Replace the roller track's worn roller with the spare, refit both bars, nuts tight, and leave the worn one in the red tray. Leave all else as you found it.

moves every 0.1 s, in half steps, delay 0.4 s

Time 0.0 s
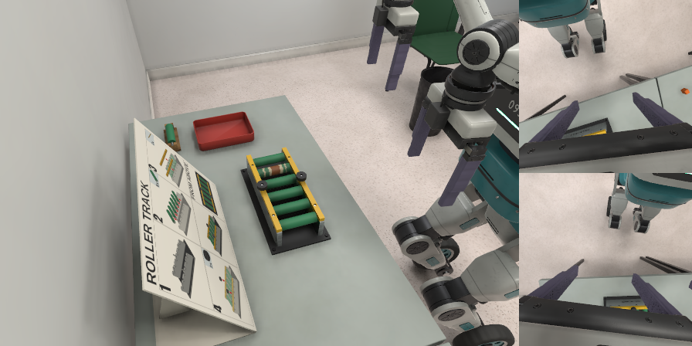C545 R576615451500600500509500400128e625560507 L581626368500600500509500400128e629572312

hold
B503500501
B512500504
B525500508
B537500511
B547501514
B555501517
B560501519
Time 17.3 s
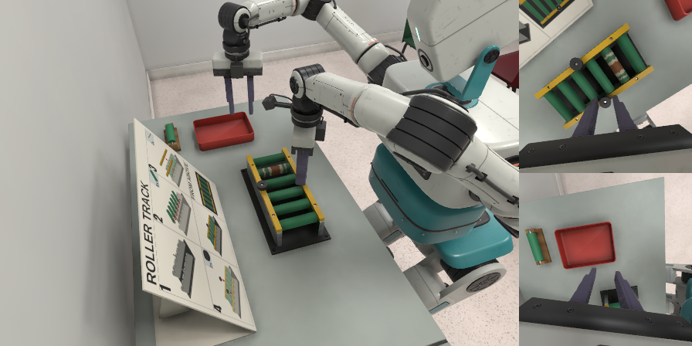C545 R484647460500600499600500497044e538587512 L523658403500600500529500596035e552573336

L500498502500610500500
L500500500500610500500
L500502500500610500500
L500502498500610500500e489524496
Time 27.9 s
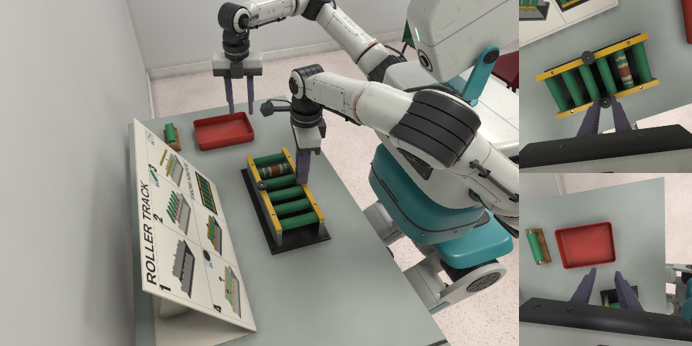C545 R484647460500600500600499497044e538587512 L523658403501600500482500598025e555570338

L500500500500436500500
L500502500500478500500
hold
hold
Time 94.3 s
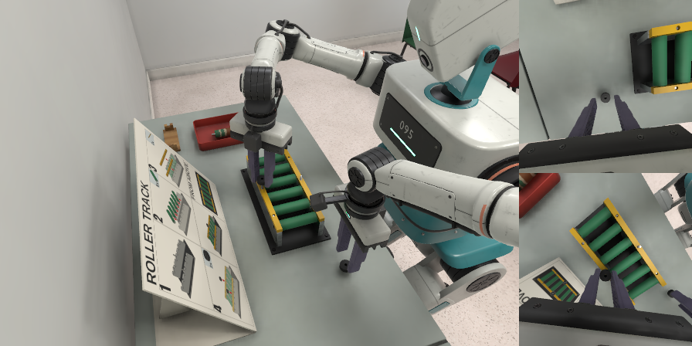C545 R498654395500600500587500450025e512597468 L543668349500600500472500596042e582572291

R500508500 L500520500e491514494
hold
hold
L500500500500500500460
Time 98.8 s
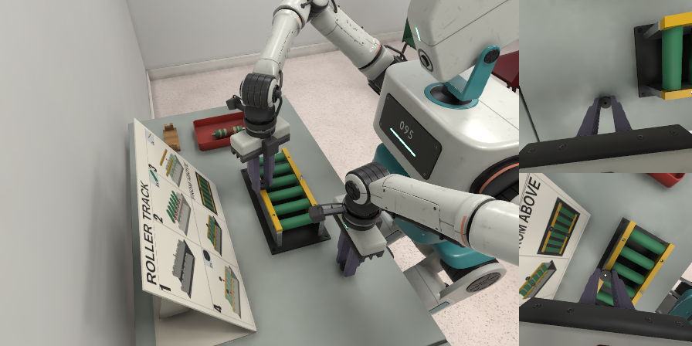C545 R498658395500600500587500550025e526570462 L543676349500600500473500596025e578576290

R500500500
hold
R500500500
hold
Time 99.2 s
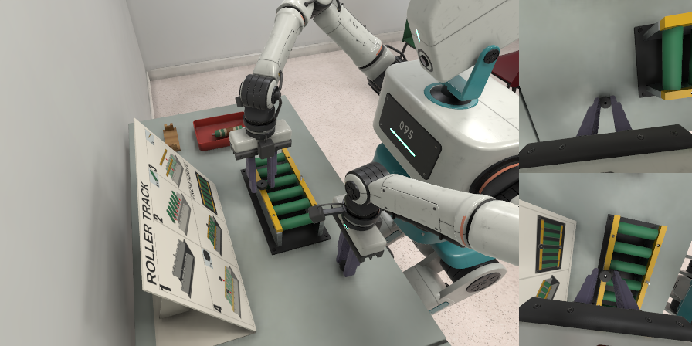C545 R498659395500600500594500533034e528568460 L543676349501600500473500596025e578576290

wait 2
R500500500500454500500
R500500500500406500500
R500500500500390500500
R500500500500390500500
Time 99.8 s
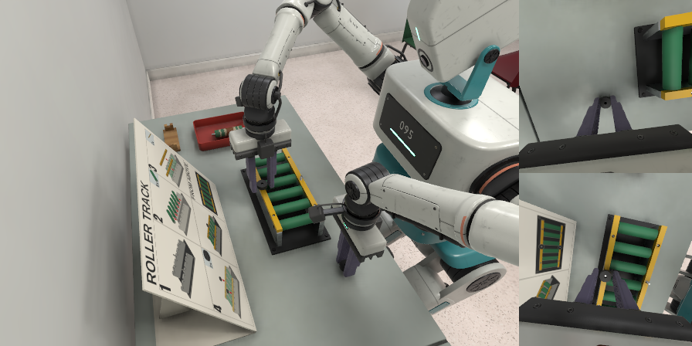C545 R498659395500600500595500533034e528568460 L543676349500600500473500596025e578576290

R500500500500390500500
R500500500500390500500e484524511
R500500500500390500500
R500500500500390500500
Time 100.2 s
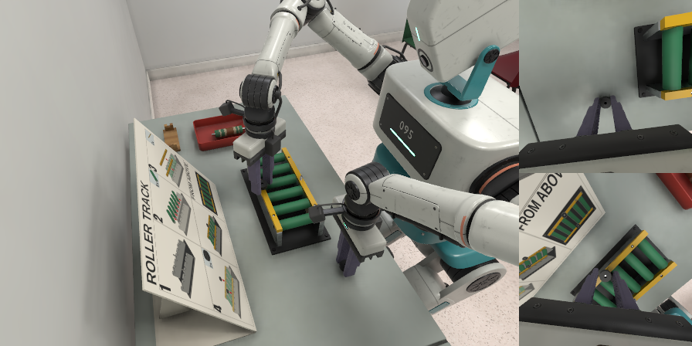C545 R498659395500600500555500584034e524572463 L543676349500600500473500596025e578576290

R500500500500390500500
R500500500500390500500e489520506
R500500500500392498500
R500500500500392498500
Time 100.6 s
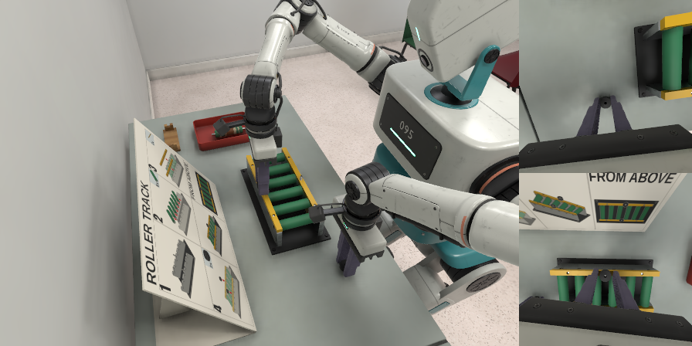C545 R498658395500600500475500597034e520578466 L543676349500600500473500596025e578576290

R500500500500390500500
R500500500500390500500e491520504
R500500500500390500500
R500500500500390500500
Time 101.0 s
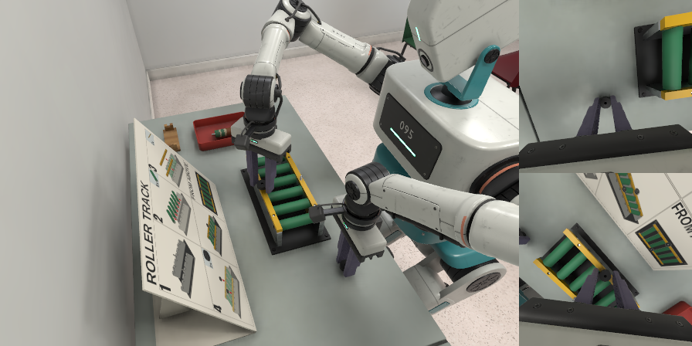C545 R498658396500600500411500547034e517584467 L543676349500600500473500596025e578576290

R500500500500390500500e492518501
R500500500500390500500
R500500500500390500500
R500500500500390500500
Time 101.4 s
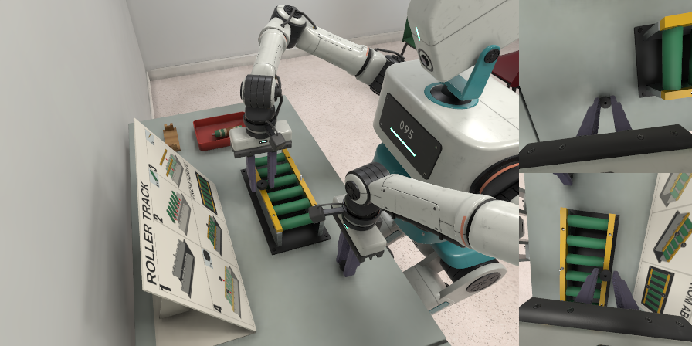C545 R498658395500600500406500465034e515589469 L543676349500600500473500596025e578576290

R500500500500390500500e496512499
R500500500502390500500
R500498500502390500500
R500500498500398500500
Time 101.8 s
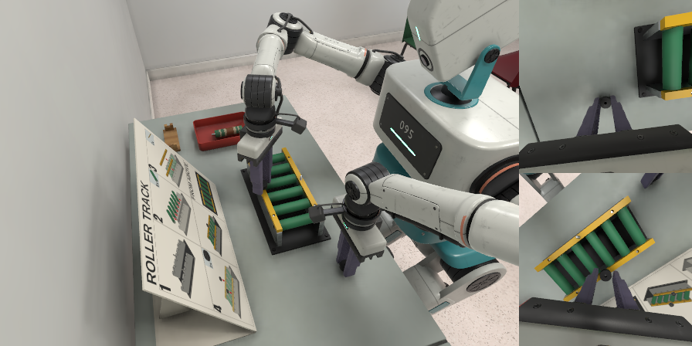C545 R498658396500600500463500407034e513593469 L543676349501600500473500596025e577575290

R500500500500436500500
R500500500500478500500
R500500500
R500500500500500500466
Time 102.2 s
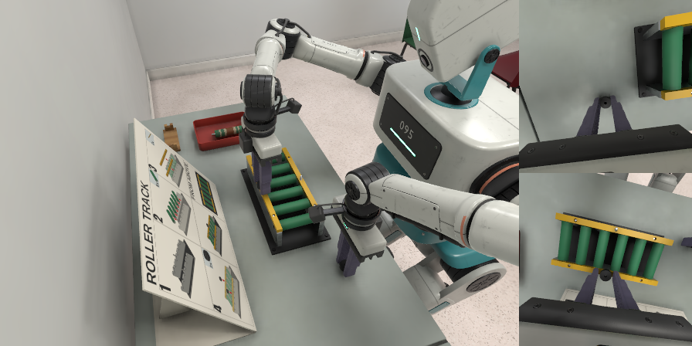C545 R498658395500600500543500410034e512597469 L543676349500600500473500596025e578576290

hold
hold
hold
hold
hold
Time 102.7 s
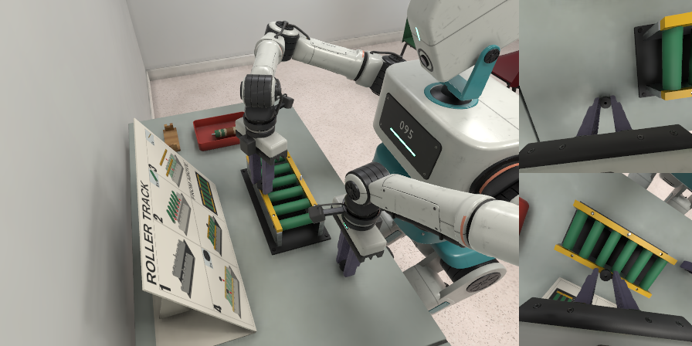C545 R498658395500600500560500420034e511598469 L543676349500600500473500596025e578576290

R500500500500508500500
R500500500500546500500e504488501
R500500500500588500500
R500500500500606500500
R500500500500610500500
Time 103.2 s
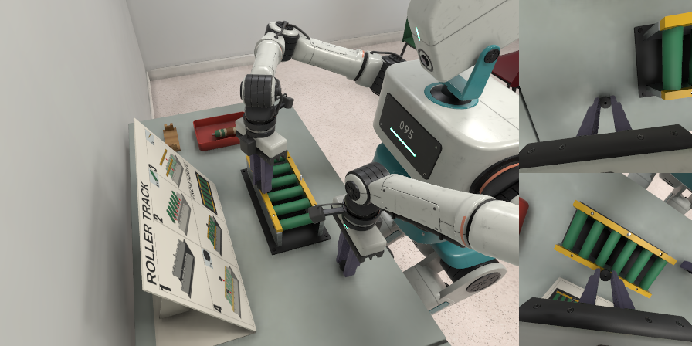C545 R498658395500600500560500420025e511598469 L543676349500600500473500596025e578576290

R500500500500610500500e508478499
R500500500500610500500
R500500500500610500500
R500500500500610500500
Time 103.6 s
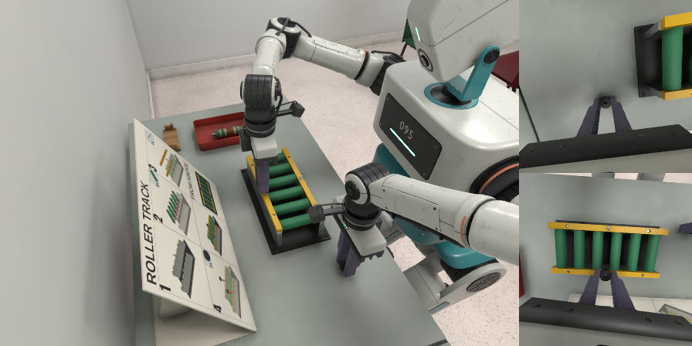C545 R498658395500600500509500400025e512596469 L543676349500600500473500596025e578576290

R500500500500610500500e508478497
R500500500500610500500
R500500500500610500500
R500500500500610500500e511476494
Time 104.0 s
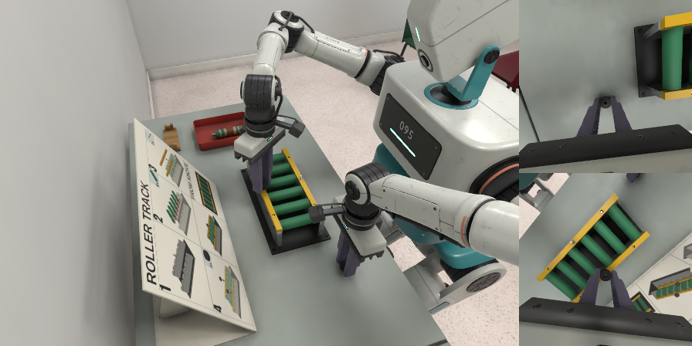C545 R498658395500600500432500427025e514592469 L543676349500600500473500596025e578576290

R500500500500612500500
R500500500500612500500
R500500500500610500500
R500502500500610500500e515474491
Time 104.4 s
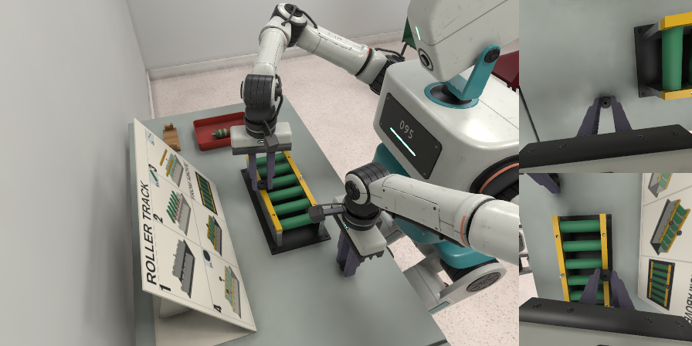C545 R498658395500600500400500501025e515587468 L543676349500600500473500596025e577575290

R498502500500610500500
R498502500500610500500
R498502500500610500500
R498502500500610500500e518470489
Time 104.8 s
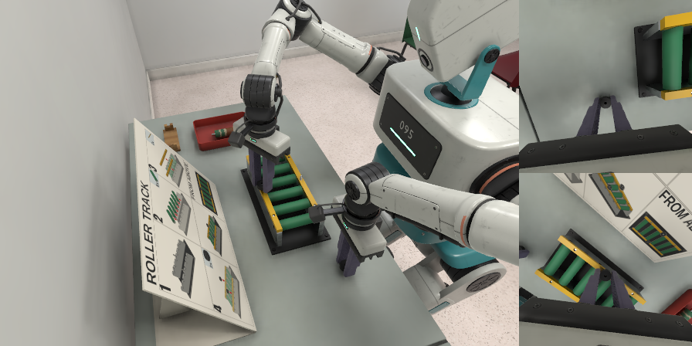C545 R498658395500600500434500575025e518582467 L543676349500600500473500596025e577576290

R498502500500610500500
R498502500500610500500
R498502500500610500500
R498502500500602500510
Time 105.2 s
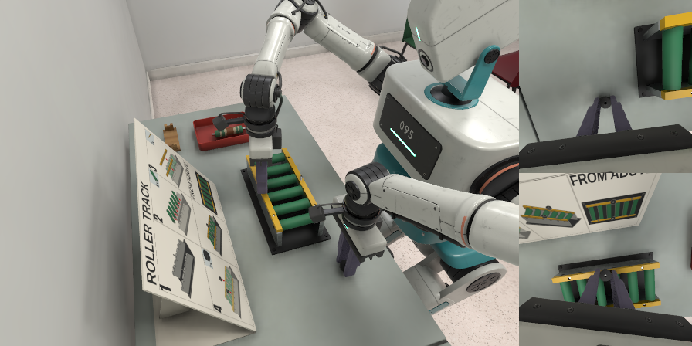C545 R498658395500600500512500599025e521577465 L543676349500600500473500596025e578576290

R498502502500564500508
hold
hold
hold
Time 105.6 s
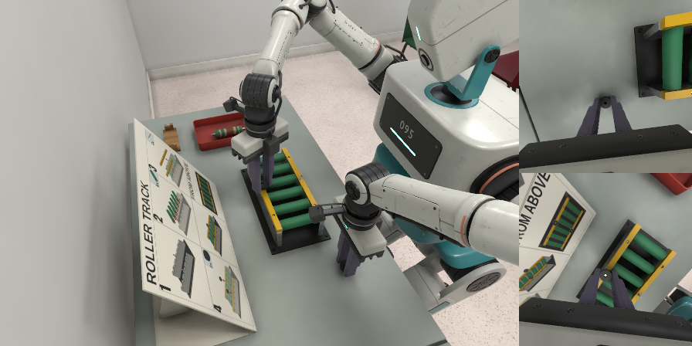C545 R498658395500600500582500558025e525571462 L543676349500600500473500596025e577575290

R502498498
hold
hold
hold
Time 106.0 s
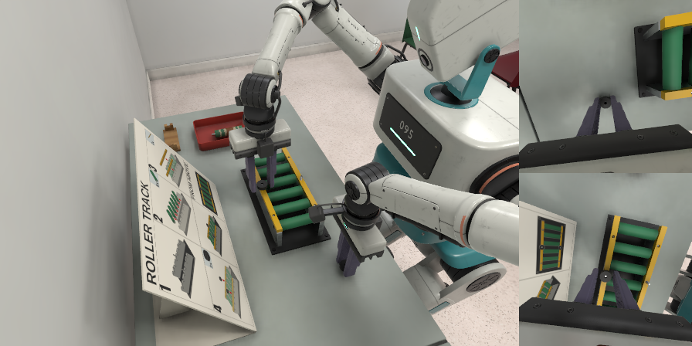C545 R497659396500600499595500532034e527569461 L543676349501600500473500596025e577575290

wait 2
R500500500500454500500
R500500500500408500500
R498502500500392500500e482524513
R500500500500390500500
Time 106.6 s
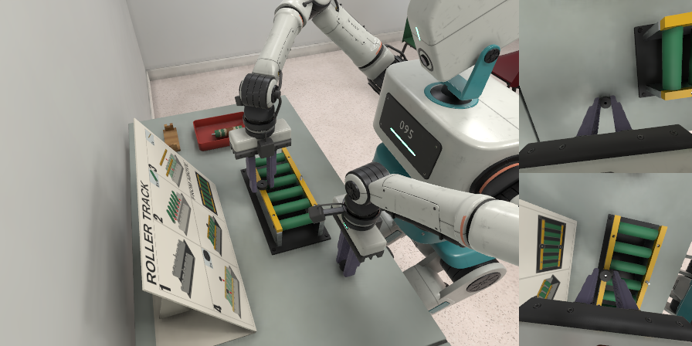C545 R498658395500600499594500533033e527569461 L543676349500600500473500596025e577575290

R500500500500390500500
R500500500500390500500
R500500500500390500500
R500500500500390500500
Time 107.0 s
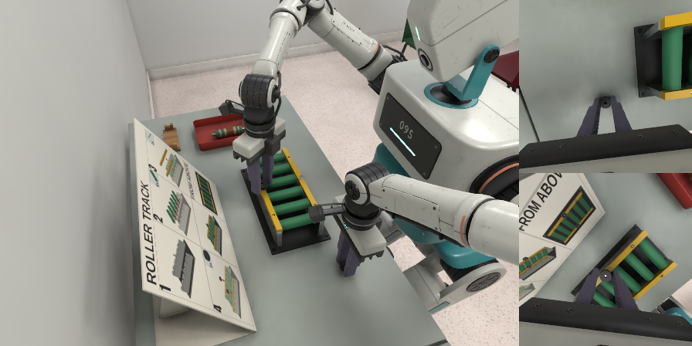C545 R498659395500600500555500584033e524573463 L543676349500600500473500596025e577576290

R500502500500390500500e489520508
R500502500500390500500
R500500500500390500500
R500500500500390500500
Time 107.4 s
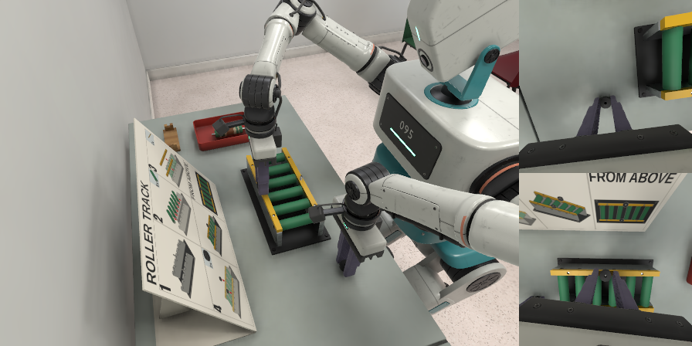C545 R498658395500600500475500597033e520579466 L543676349500600500473500596025e578576290

R500500500500390500500
R500500500500390498500e493518505
R500500500500390498500
R500500500500392500500
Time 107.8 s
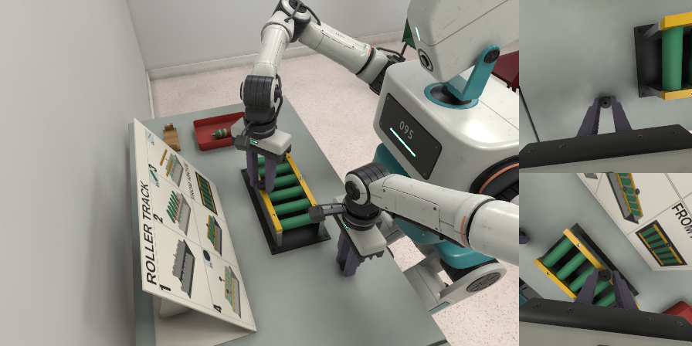C545 R498658395500600501411500546033e517584467 L543676349500600500473500596025e578576290

R500500500500390500500
R500500500500390500500e492518501
R500500500500390500500
R500502500500390500500
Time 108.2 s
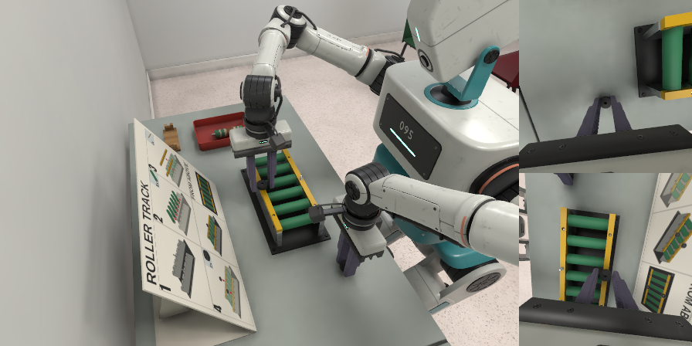C545 R498658395500600500406500465033e515589468 L543676349500600500473500596025e578576290

R500500500500390500500e496512499
R500500500500390500500
R500500500500390500500
R500500500500398500500
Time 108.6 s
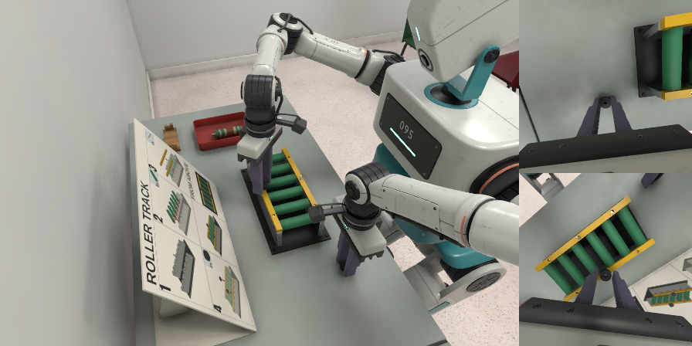C545 R498658395500600500463500407033e513593469 L543676349500600500473500596025e578576290

R500500500502436500500
hold
R500500500500498500500
R500500500500500500466
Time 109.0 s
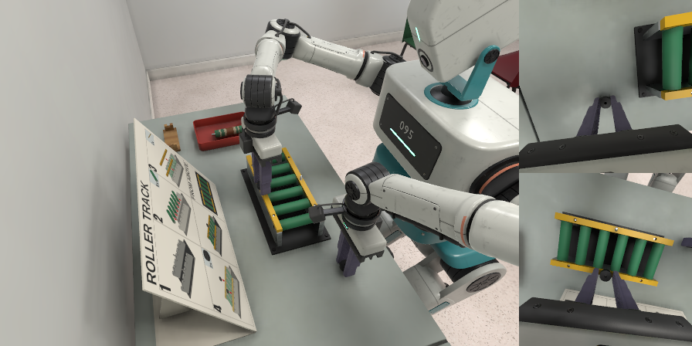C545 R498658395500600499543499410033e512597469 L543676349500600500473500596025e578576290

hold
hold
hold
hold
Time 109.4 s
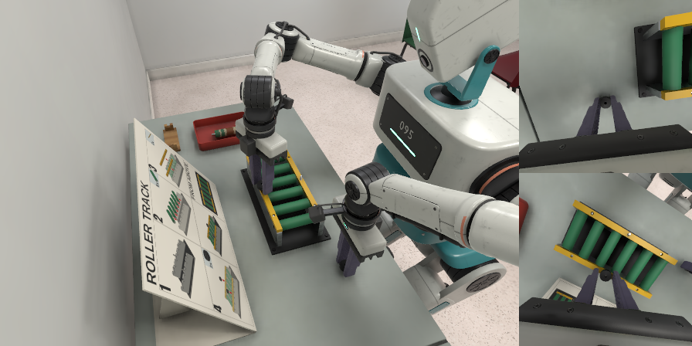C545 R498658396500600500560500420033e511598469 L543676349500600500473500596025e578576290

hold
R500500500500508500500
R500500500500548500500
R500500500500588500500e507480503
R500500500500606500500
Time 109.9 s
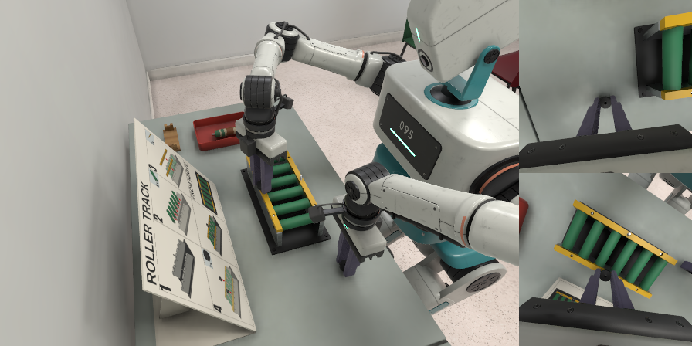C545 R498658395500600500560500420024e511598469 L543676349500600500473500596025e578576290

R500500500500610500500
R500500500500610502500
R500500500500610502500
R500500500500610500500e508480499
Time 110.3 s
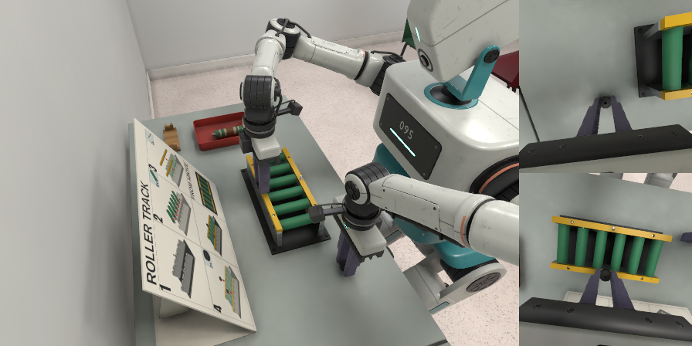C545 R498658395500600500519500402024e512597469 L543676349500600500473500596025e578576290

R500500500500610500500
R500500500500610500500
R500500500500610500500
R500500500500610500500e509476496
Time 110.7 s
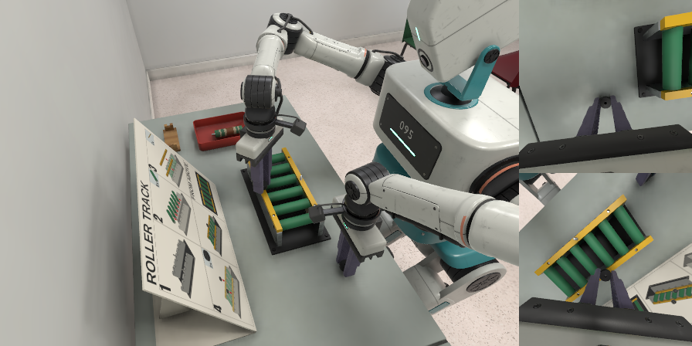C545 R498659395500600500440500420024e513593469 L543676349500600500473500596025e578576290

R500500500500610500500
R500500500500610500500
R500500500500610500500e511476494
R500500500500610500500
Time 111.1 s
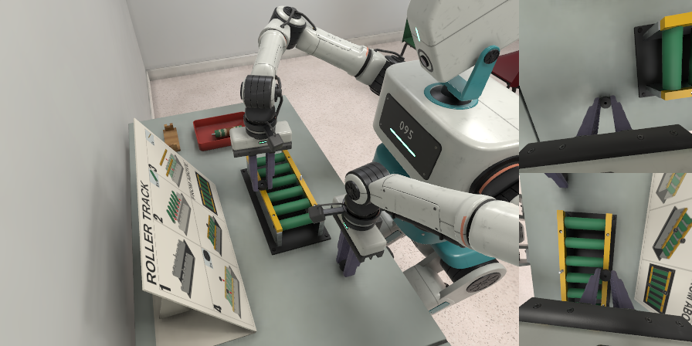C545 R498659395500600500400500491024e515589469 L543676349500600500473500596025e578576290

R498500500500610500500
R498500500500610500500e515474491
R498500500500610500500
R498500500500610500500
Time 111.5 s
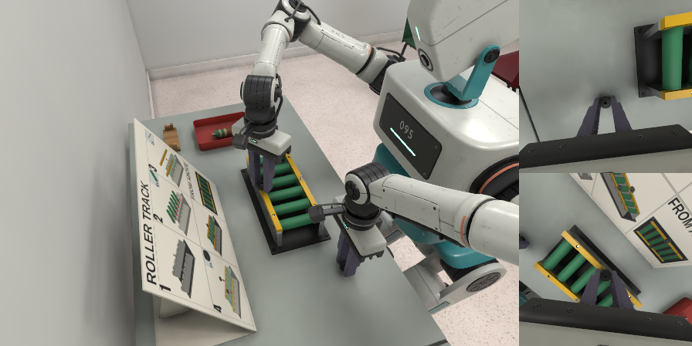C545 R498659395500600500426500568024e517584468 L543676349500600500473500596025e577576290

R498500500500610500500
R498500500500612500500e519470484
R498500500500612500500
R498500500500610500500
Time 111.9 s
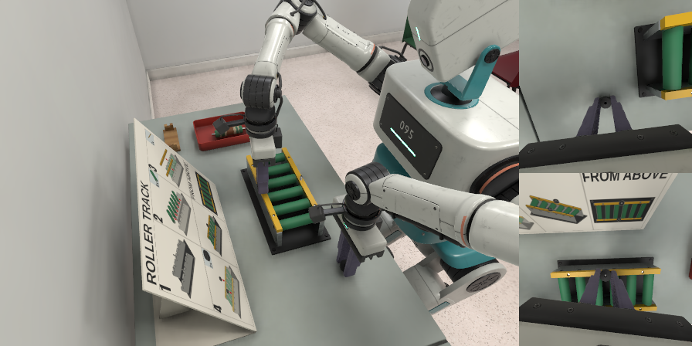C545 R498659395500600500501500600024e520578466 L543676349500600500473500596025e577576290

R498500500500602500510
R498500502500564500500
hold
hold
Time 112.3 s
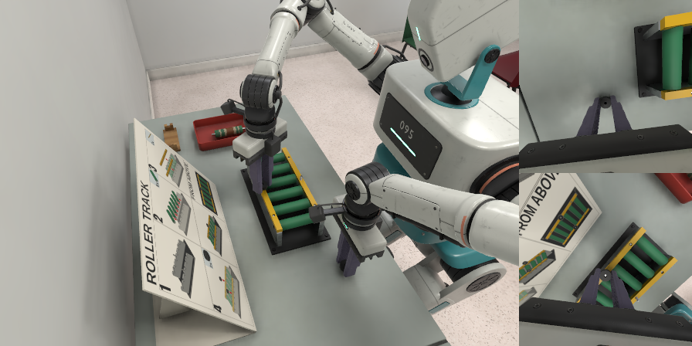C545 R498659395500600500575500566024e524572463 L543676349500600500473500596025e577575290

R500500500500500500500
hold
hold
R502500500500452500500
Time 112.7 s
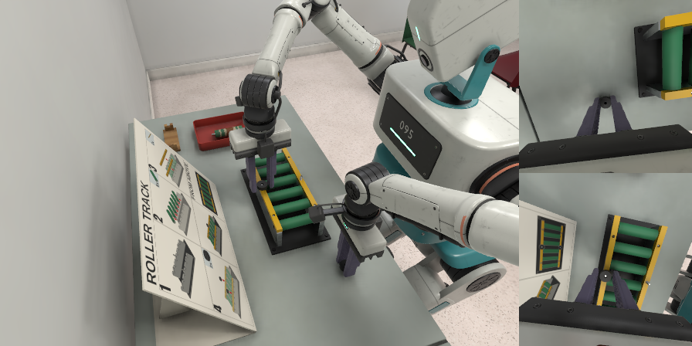C545 R498659396500600500595500533034e527569461 L543676349501600500473500596025e577576290

R502500500500406500500
R500500500500392500500
R500500500500390500500e483524509
R500500500500390500500
R500500500500390500500
R498500500500390500500
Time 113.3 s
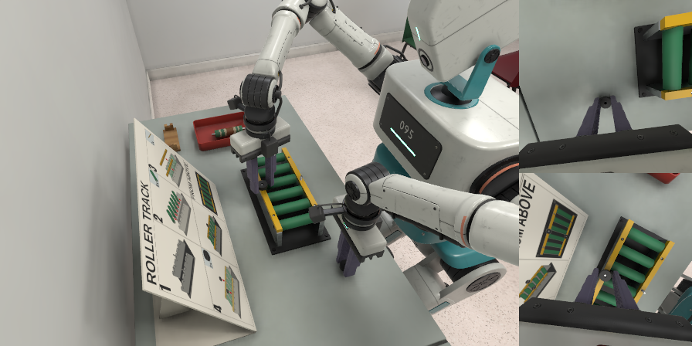C545 R498659396500600500578500563034e524572463 L543676349500600500473500596025e578576290

R500500500500390500500
R500500500500390500500e487522506
R500500500500390500500
R500500500500390500500
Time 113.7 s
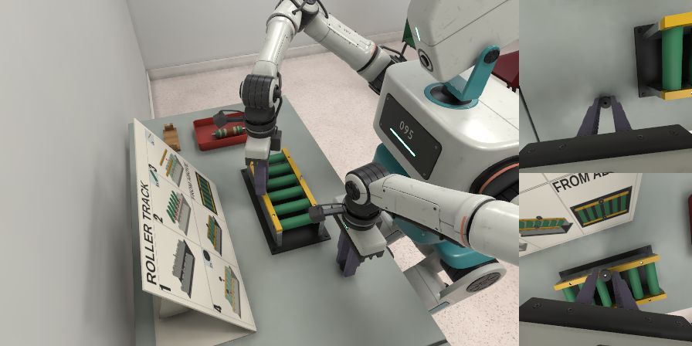C545 R498659396500600500506500600034e521578466 L543676349500600500473500596025e578576290

R500502500500390500500
R500502500500390500500e491520504
R500500500500390500500
R500498498500390500500
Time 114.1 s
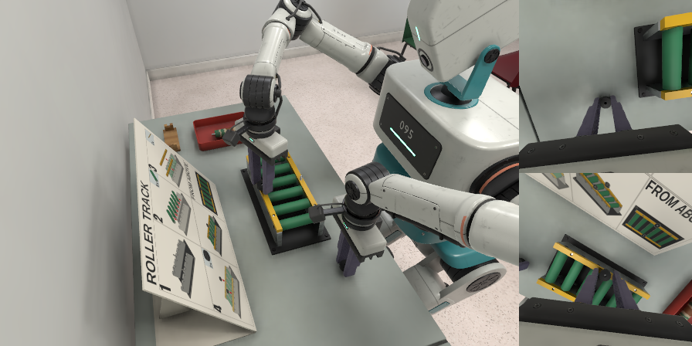C545 R498658396500600500430500571034e517583467 L543676349500600500473500596025e578576290

R500500500500390500500
R500500500500390498500e494516501
R500500500500390500500
R502500500500390500500
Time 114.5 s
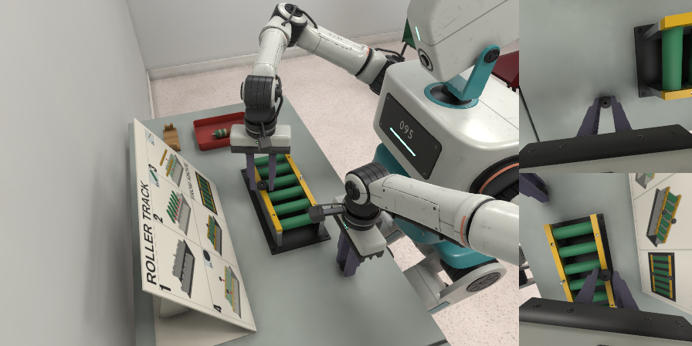C545 R498658395500600500400500496034e515588469 L543676349500600500473500596025e577576290

R500500500502390500500
R500500500500390500500e494516499
R500500500500390500500
R500500500500390500500
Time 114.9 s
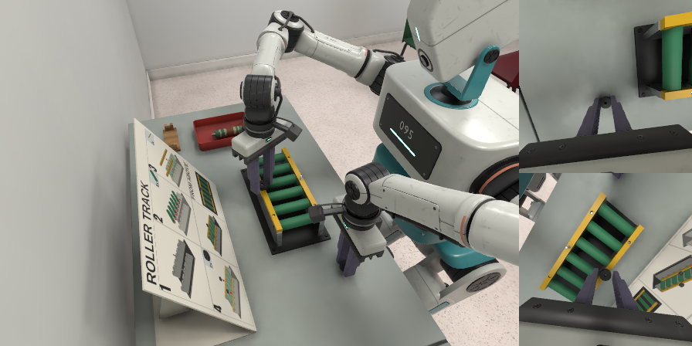C545 R498658395500600500436499423034e513592469 L543676349500600500473500596025e578576290

R500500500500398500500e498508498
R500500500500438500500
R500500500500478500500
hold
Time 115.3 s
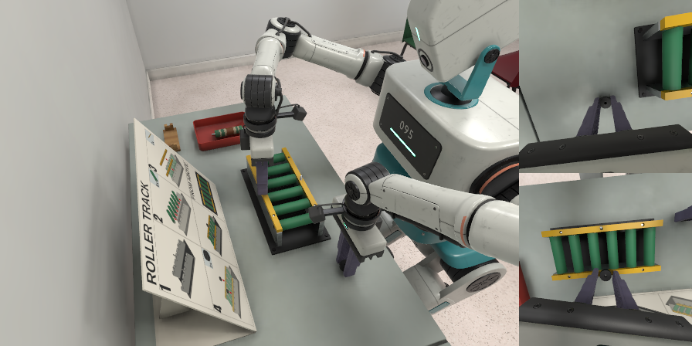C545 R498658395500600500515500401034e512597469 L543676349500600500473500596025e578576290

R500500500500500500466
R500500500
hold
hold
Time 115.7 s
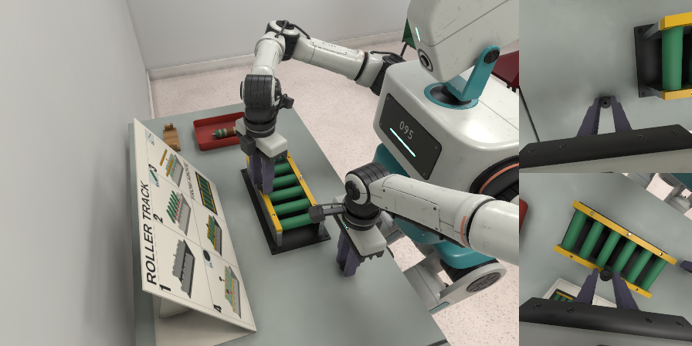C545 R498658395500600499560499420034e512598469 L543676349500600500473500596025e578576290

hold
hold
R500500500500508500500
R500500500500548500500
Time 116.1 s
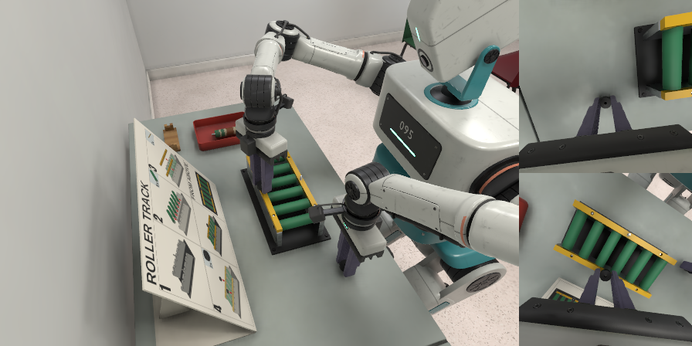C545 R498658395500600499560499420026e512598469 L543676349500600500473500596025e578576290

R500500500500588500500
R500500500502606500500
R500502500502610500500
R500502500500610500500e506480499
R498502500500610500500
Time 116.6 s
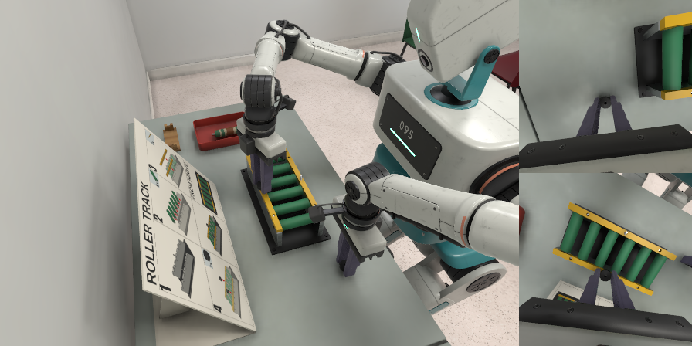C545 R498658395500600499547499412025e512597469 L543676349500600500473500596025e578576290

R500502500502610500500
R500502500502610500500
R500502500500610500500e509478496
R500502500500610500500
